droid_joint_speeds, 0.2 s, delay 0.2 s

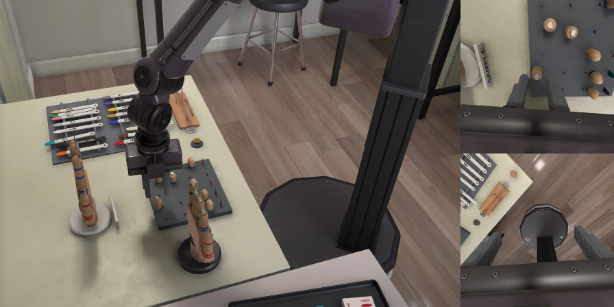R joints 156 -5 -135 97 -28 59 -161, 442 36 1143, 0 0 -100, 0 -100 0, 110. L joints -32 121 -28 93 -25 23 -125, 330 588 844, 0 0 -100, -82 -57 0, 28. Torso joints 738. Base. Camera -82 1253 1626, 26 -71 -66, -93 -37 3

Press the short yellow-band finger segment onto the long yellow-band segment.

[0.00, 0.01, 0.00, 0.01, 0.00, 0.00, 0.00, 0.00, -0.23, -0.09, 0.17, -0.09, 0.02, -0.06, -0.02, 0.74, 0.000, 0.000, 0.000, 0.00]
